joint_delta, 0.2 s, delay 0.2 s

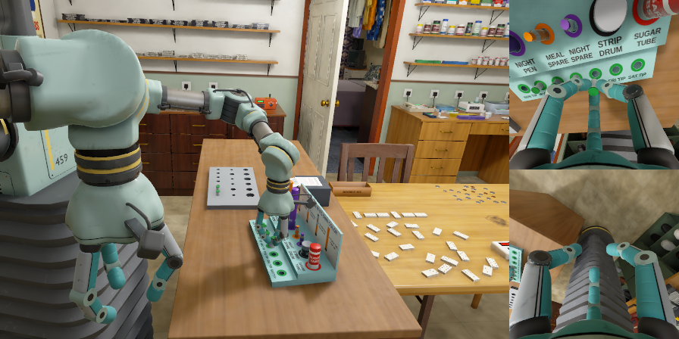R joints 134 62 -123 121 -103 104 1, 391 -323 302, 1 0 -100, -95 -32 -1, 43, tips 0 -29 147, 26 15 147, -25 15 146. L joints 82 36 -99 93 -124 91 -20, 518 189 66, -1 0 -100, 62 -78 0, 9, tips 0 12 146, 11 -6 146, -11 -6 146. Torso joints 477. Base. Camera 579 -617 592, -14 92 -37, 98 17 4

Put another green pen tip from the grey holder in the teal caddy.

R500500500500500500500501t500500500i500500500m500500500 L492488496482497491491491t500495497i492504496m508504496 B500500500
